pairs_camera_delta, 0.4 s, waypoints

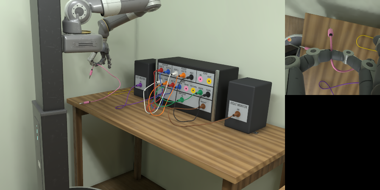R -303 -193 2061, -27 85 45, 64 -19 74, 0, tips 0 -13 157, 30 95 176, 0 5 160, -30 95 177. Camera 599, 3 -96 -27

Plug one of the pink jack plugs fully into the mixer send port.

position x=+58 y=+30 z=-69 rotation rx=+0.7 ry=+2.4 rz=+1.9 thumb thumb_x=+0 thumb_y=+9 thumb_z=-5 index index_x=+0 index_y=-1 index_z=+0 middle middle_x=+0 middle_y=-16 middle_z=-10 ring ring_x=+0 ring_y=-1 ring_z=+0
